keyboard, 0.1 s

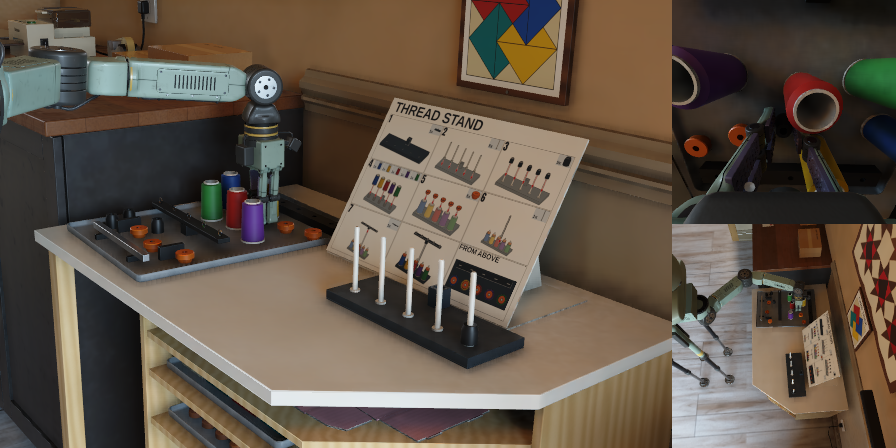R -131 507 1679, 0 100 0, -60 0 80, 22. Base. Camera 538, 1 30 95, 100 -2 0

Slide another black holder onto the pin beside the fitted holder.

> d2 r18 s3 e1 x20
